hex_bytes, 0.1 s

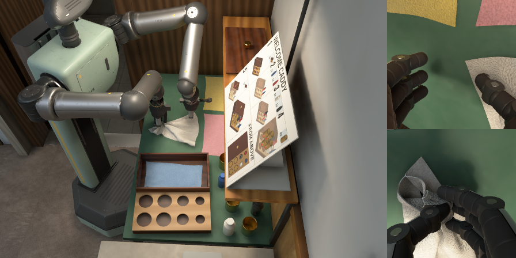R -162 1227 1024, 1 99 14, 6 -14 99, 0, tips 0 -11 143, 23 -6 142, 0 7 148, -23 -2 144. L -11 1227 1111, 2 89 46, -5 46 -89, 57, tips 0 38 145, 23 -36 146, 0 -36 146, -23 -36 146. Base. Camera 2065, 0 78 62, 100 0 0

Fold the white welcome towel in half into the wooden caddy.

800800800800800800FFF8008008008008008008008008008008008007FC7E27A78008008008D2800800800800800800800800800800800800800800800
